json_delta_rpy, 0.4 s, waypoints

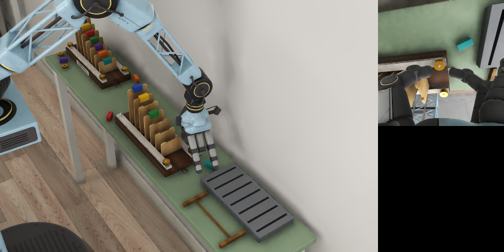R 646 -258 68, -5 3 -100, -11 -99 -2, 34, tips 0 -30 158, 30 125 157, 0 27 160, -30 123 158. Base. Camera -60 -1420 1284, 40 66 -63, 86 -51 0

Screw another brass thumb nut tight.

{"arm": {"position": {"x": 3.2, "y": 4.4, "z": -19.5}, "rotation": {"roll": -1.0, "pitch": 0.8, "yaw": 4.9}, "thumb": {"thumb_x": 0.0, "thumb_y": 0.1, "thumb_z": 0.1}, "index": {"index_x": 0.0, "index_y": 0.6, "index_z": 0.3}, "middle": {"middle_x": 0.0, "middle_y": 0.5, "middle_z": 0.2}, "ring": {"ring_x": 0.0, "ring_y": 1.5, "ring_z": -1.5}}}
